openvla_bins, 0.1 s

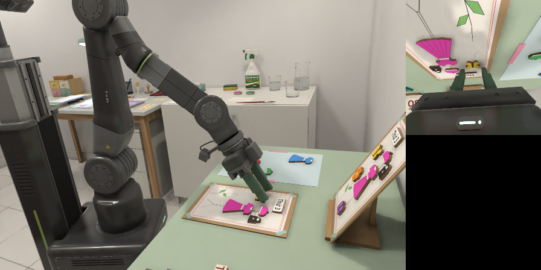R 145 131 692, 57 82 7, 39 -34 85, 38. Base. Camera 391, -10 -94 -33

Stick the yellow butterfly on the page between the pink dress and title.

127 128 129 128 128 128 89 128 128 128
